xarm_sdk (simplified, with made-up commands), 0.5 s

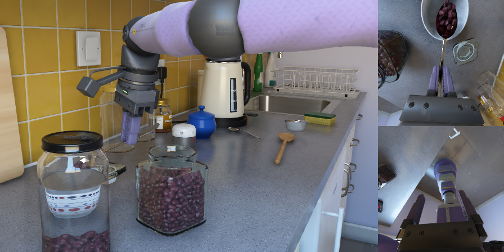R 327 37 290, 0 0 -100, 0 -100 0, 68. L 433 418 114, 16 11 -98, 92 35 19, 9. Camera -262 544 289, 92 -32 -22, -32 -95 2
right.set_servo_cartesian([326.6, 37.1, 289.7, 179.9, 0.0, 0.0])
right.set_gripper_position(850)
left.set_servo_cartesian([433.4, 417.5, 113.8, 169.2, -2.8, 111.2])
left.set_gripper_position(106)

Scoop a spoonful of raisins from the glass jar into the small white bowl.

right.set_servo_cartesian([326.2, 37.3, 289.8, 179.9, 0.0, 0.0])
left.set_servo_cartesian([435.6, 437.0, 129.9, 162.6, 14.7, 121.8])
left.set_gripper_position(0)
